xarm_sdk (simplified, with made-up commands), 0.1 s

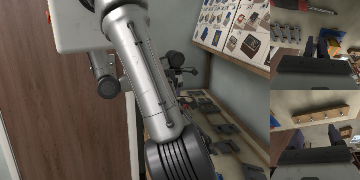R 202 -145 117, 0 0 -100, -31 -95 0, 71. L 405 122 116, 4 -2 -100, -31 -95 1, 15. Base. Camera -71 -700 489, 29 89 -34, 94 -33 -5
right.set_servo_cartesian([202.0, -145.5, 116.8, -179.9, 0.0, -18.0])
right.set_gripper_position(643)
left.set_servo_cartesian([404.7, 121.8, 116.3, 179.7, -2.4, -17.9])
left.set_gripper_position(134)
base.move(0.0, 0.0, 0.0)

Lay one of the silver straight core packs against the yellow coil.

right.set_servo_cartesian([202.2, -145.4, 116.9, -179.9, 0.0, -18.0])
left.set_servo_cartesian([398.6, 100.8, 120.3, 179.8, -2.9, -17.9])
left.set_gripper_position(0)
